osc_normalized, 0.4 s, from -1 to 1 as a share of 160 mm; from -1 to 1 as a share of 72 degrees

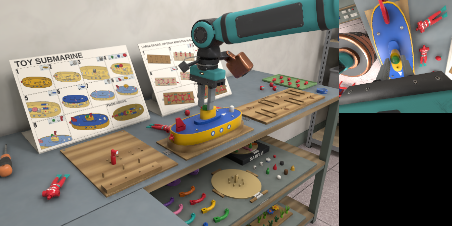R 654 -88 114, 0 0 -100, 95 -31 0, 30. Base. Camera 255 755 460, 50 -78 -38, -84 -54 -1

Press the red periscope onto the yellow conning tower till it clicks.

[-0.002, 0.002, 0.010, 0.000, 0.000, 0.000, 0.35, 0.000, 0.000, 0.000]
